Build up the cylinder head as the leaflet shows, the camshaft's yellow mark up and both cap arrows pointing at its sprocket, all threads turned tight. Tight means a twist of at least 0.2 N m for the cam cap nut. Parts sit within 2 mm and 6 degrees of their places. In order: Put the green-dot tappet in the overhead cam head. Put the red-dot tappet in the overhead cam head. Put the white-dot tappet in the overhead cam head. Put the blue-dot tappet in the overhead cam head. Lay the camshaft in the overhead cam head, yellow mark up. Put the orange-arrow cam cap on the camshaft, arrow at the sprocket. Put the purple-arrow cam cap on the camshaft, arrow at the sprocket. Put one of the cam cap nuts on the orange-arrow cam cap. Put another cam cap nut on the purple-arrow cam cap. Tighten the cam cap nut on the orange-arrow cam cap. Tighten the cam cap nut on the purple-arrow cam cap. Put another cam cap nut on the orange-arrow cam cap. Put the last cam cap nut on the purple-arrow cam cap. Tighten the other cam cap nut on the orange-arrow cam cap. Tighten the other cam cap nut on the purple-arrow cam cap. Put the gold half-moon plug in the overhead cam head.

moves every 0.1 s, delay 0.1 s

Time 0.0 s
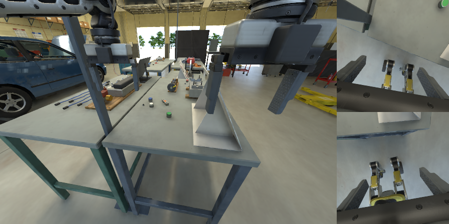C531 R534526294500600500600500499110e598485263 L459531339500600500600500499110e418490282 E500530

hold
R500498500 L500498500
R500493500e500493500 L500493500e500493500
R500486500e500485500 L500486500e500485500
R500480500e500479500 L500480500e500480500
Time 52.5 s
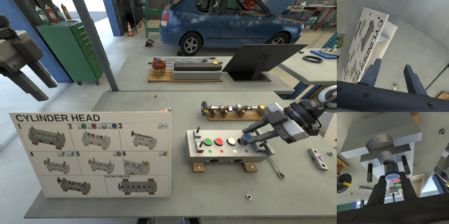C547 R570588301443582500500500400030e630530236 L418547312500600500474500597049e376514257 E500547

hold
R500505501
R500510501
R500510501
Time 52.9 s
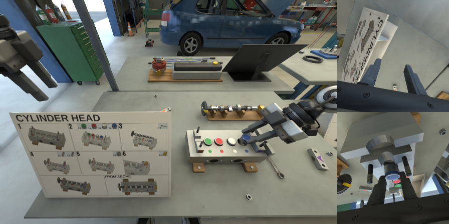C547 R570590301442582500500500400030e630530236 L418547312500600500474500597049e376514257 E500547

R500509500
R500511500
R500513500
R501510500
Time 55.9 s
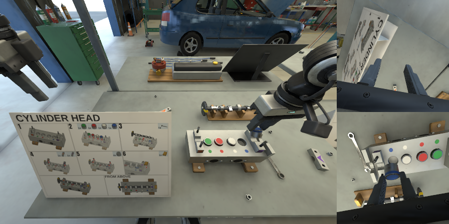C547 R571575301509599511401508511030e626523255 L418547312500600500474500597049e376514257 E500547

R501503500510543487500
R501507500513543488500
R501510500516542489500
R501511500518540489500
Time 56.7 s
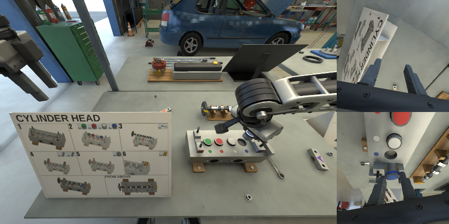C547 R572583302553583517466503594030e613519278 L418547312500600500474500597049e376514257 E500547

R500515500503504500500e497506505
R500505500501501500500e500503501
hold
hold
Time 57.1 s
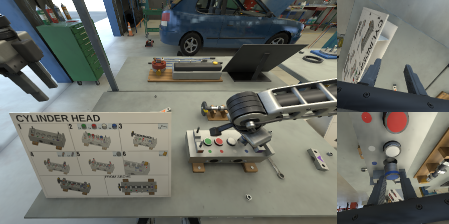C547 R572589302555582517471500596030e610522282 L418548312500600500474500597049e376514257 E500547

R500505500
R499509500
R499510500
R500509500
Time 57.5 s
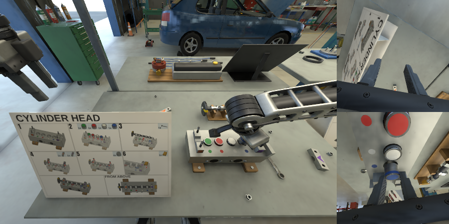C547 R572591302555582516471500596030e609524283 L418547312500600500474500597049e376514257 E500547

R500511500
R499513500
R499509500
hold
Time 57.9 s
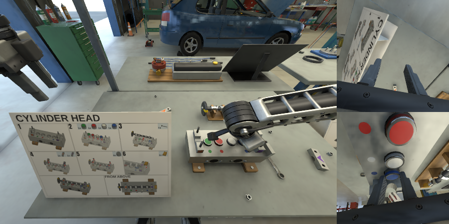C547 R572596301555582516471501596030e609526283 L418547312500600500474500597049e376514257 E500547

hold
hold
R500500500500500500510
hold
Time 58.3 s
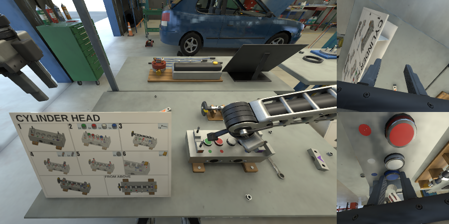C547 R572596301555582516471500596040e609526283 L418547312500600500474500597049e376514257 E500547

hold
hold
R500488500
R500476500
R500470500
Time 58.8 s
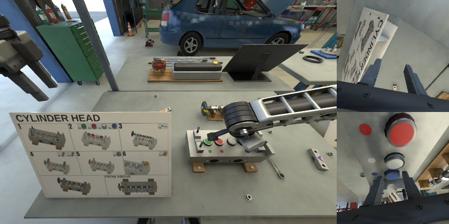C547 R572592302555582517471500596040e610524282 L418547312500600500474500597049e376514257 E500547

R500473500
R500483500
hold
hold
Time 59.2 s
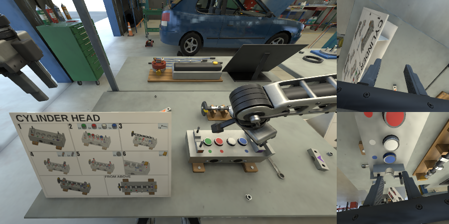C547 R572583301555582517471500596040e611520281 L418547312500600500474500597049e376514257 E500547

hold
R500500502 B499500500
R500500504e499496501 B497500500
R500500507 B493500500
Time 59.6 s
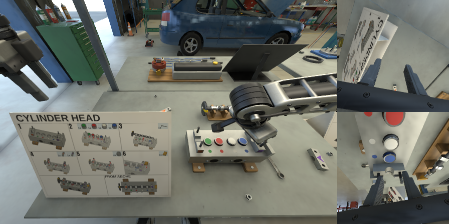C548 R572583302555582516471500596040e611520281 L418547312500600500474500597049e376514257 E500547

R500500509 B490500500
R500500511 B488500500
R500500513 B487500500
R500500514 B486500501
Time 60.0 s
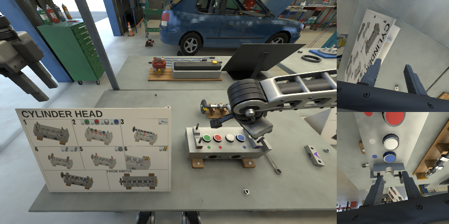C547 R572584307555582516471501596040e610520282 L418548312500600500474500597049e376514257 E500547

R499500514 B486500501
R499500513 B487500500
R500500511 B489500500
R501500509 B491500500
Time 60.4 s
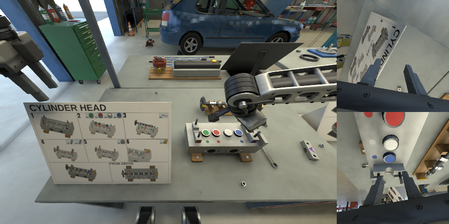C547 R572584312555582516471500596040e609520284 L418548312500600500474500597049e376514258 E500547

R500500506 B493500500
R500500503
hold
hold
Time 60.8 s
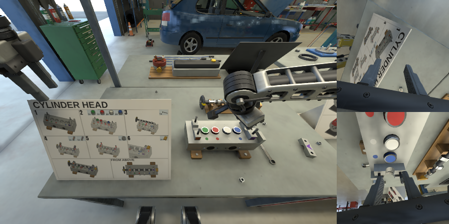C547 R572584314555582516471500596040e608520284 L418548312500600500474500597049e376514257 E500547

R501495503498495500500
R502489507496489500503
R504490514493478500500
R507494520490469499500
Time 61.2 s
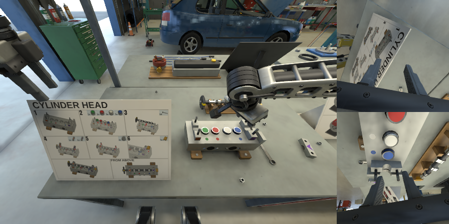C547 R573580317552583521455506589043e610518281 L418548312500600500474500597049e376514257 E500547

R508497523489463498500
R508498524490461497500
R508500524492460495500e512498483
R508502525493459493500e511498484
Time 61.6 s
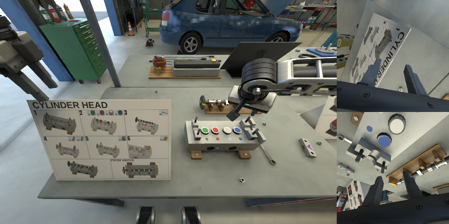C547 R576580326542585532419518556043e614518276 L418548312500600500474500597049e376514257 E500547

R508502525494459491500e510501485
R508502524495460490500e510503485
R508501524497460488500e509503486
R508502524498460487500e508503487
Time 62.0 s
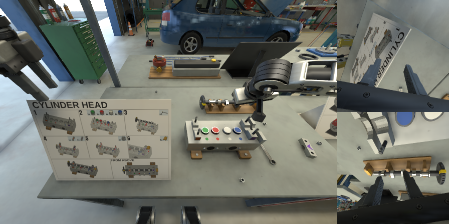C547 R580581338528583548407535493043e620518268 L418548312500600500474500597049e376514257 E500547

R508502525500461485500e507502488
R508502525501461484500
R508501524502462483500
R508503523504463482500
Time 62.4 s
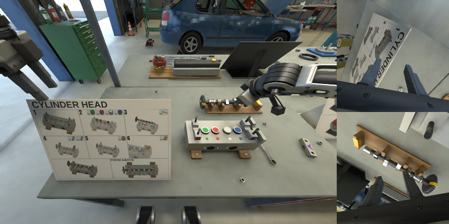C547 R583581347517579559430552451043e621519265 L418547312500600500474500597049e376514257 E500547

R508512524506464480500
R508522523506465479500e501515501
R507529520506471481500e500519504
R506532515506478485500e499517505
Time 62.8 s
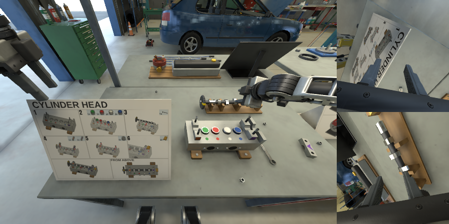C547 R586588357505571571480570431043e623523263 L418547312500600500474500597049e376514257 E500547

R502531508504487491500e498516506
R500526503502494496500e498516504 Le500502501
R499515501e499510502
Re500503500
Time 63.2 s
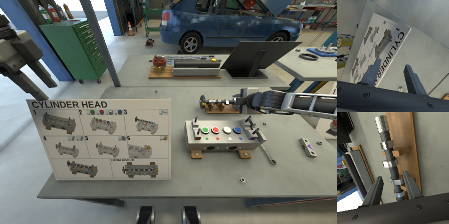C547 R587600360500567575500575433043e622531265 L418548312500600500474500597049e376514258 E500547

hold
hold
R500504505
R500509511
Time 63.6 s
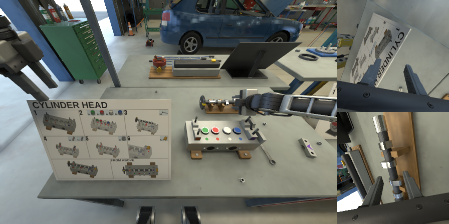C547 R587601361500567575500575433043e622531266 L418548312500600500474500597049e376514258 E500547

R500511513
R500511512
R500510511
R499509510
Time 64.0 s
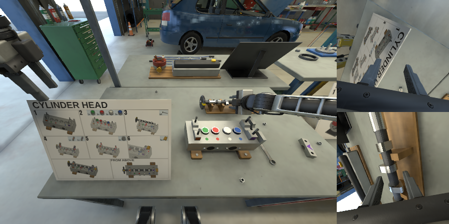C547 R587605366500567574499574433043e619533270 L418548312500600500474500597049e376514258 E500547

R499505506500499500500
hold
hold
hold
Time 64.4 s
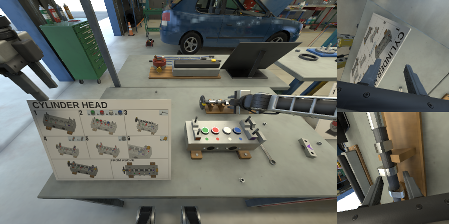C547 R587607368500567574500574433043e618534272 L418548312500600500474500597049e376514258 E500547

R500500500500500500460
R500500500500500500460
R500500500500500500460
hold
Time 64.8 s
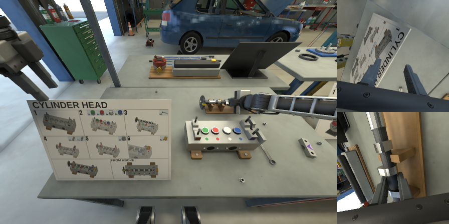C547 R587607368500567575500575433021e618534272 L418548312500600500474500597049e376514258 E500547

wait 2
R501501500491500499500
R501501500482501499500e489480518
R502502499477501499500e486484519 Le500498499
R502501500476500500500e484493519
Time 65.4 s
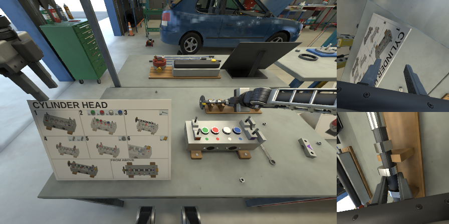C547 R587607368500576565500565424021e615530276 L418548312500600500474500597049e376514258 E500547

R501501499474500500500
R501501499473501499500
R500501499473501499500
R500501500475500500500
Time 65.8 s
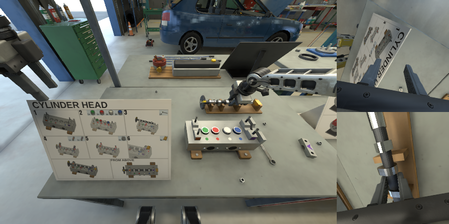C547 R587607367500596527500527404021e603528289 L418548312500600500474500597049e376514257 E500547

R500500500478500500500
R499500500486500500500
R499500500495500500521
R499500501
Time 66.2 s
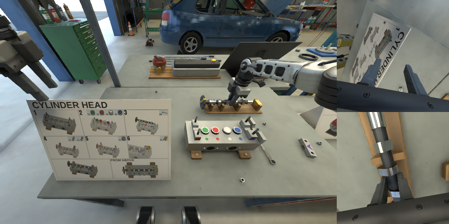C547 R587607366500600500500500400021e591532297 L418548312500600500474500597049e376514257 E500547

R499500501500500499500
hold
hold
hold
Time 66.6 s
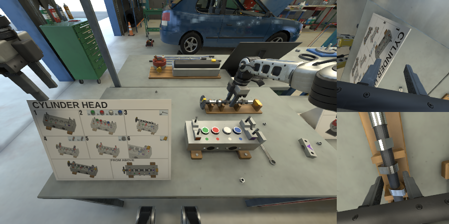C547 R587607366500600500500500400042e591533297 L418548312500600500474500597049e376514257 E500547

hold
hold
R501500499
hold
hold
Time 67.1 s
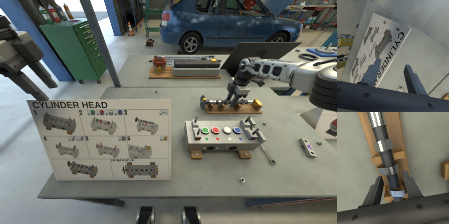C547 R587607366500600500500500400042e591532297 L418548312500600500474500597049e376514257 E500547

hold
R500489500
R499480500501500500514
R495478499507500500500
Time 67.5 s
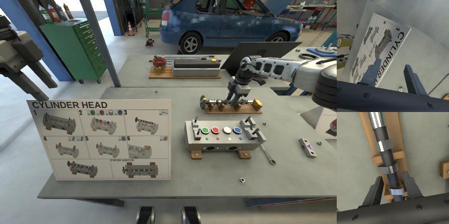C547 R587603366500600501500501400046e592530296 L418548312500600500474500597049e376514257 E500547

R490483497514500500500
R486491494521501500500
R481500493524501500500
R479504492525500501500
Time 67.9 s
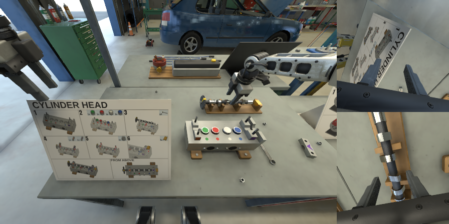C547 R583599365501597523499523403056e603524289 L418548312500600500474500597049e376514257 E500547

R479504493525499501500
R480503492525499501500
R482502493521499501500
R486501495516500501500
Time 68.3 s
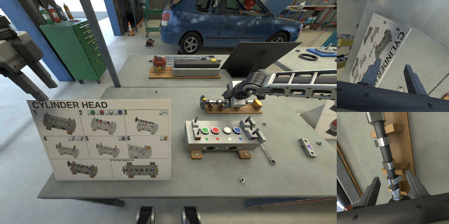C547 R574600361500583556500556417056e612523279 L418548312500600500474500597049e376514257 E500547

R492500498510500500500
hold
hold
R500500501
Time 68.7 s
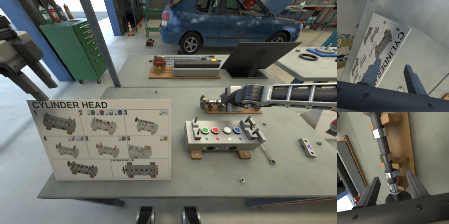C547 R571600361500575566500566425056e615527277 L418548312500600500474500597049e376514257 E500547

hold
R500504504
R501509509
R501512511
R501513511
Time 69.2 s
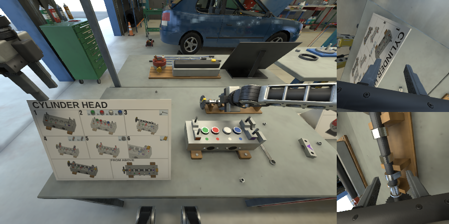C547 R571604363500575566500566425056e613528279 L418548312500600500474500597049e376514257 E500547

R501511510
R501510509
R500506506
R500503502
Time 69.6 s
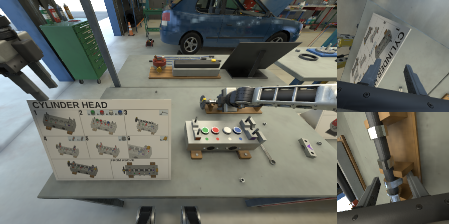C547 R572608367500575566500566425056e610530282 L418548312500600500474500597049e376514257 E500547

hold
hold
R500500500500500500460
R500500500500500500460
R500500500500500500460
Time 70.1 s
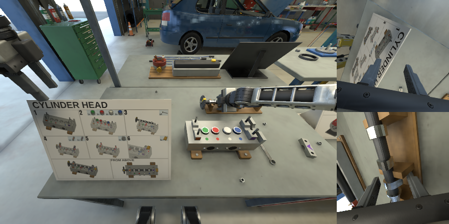C547 R572608367500575566500566425037e610530282 L418548312500600500474500597049e376514257 E500547

R500500500500500500490
R500500500500500500490
R500500500500500500490
R500499500
R500495500e500495501
R500490500e500491499
R500482500
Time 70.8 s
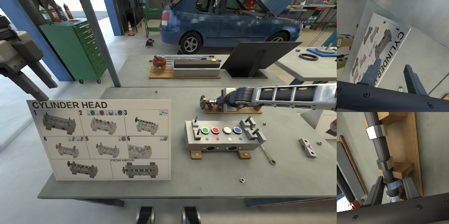C548 R572608367500576565500565424038e610530282 L418548312500600500474500597049e376514257 E500547

R500475501
R500470501
R500471501
R500479501
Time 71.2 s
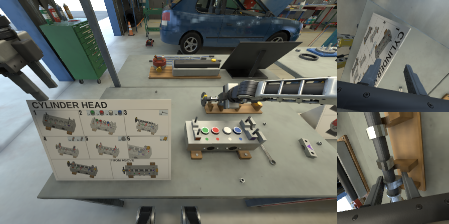C548 R572600367500576565500565424038e611525280 L418548312500600500474500597049e376514257 E500547

R499487501
R499490499
hold
hold
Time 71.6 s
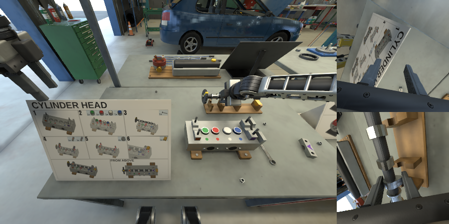C548 R572597367500576565500565424038e612524279 L418548312500600500474500597049e376514257 E500547

R494491491499500500500
R489485482498500500500
R483478474497500501500
R481475469496500501500
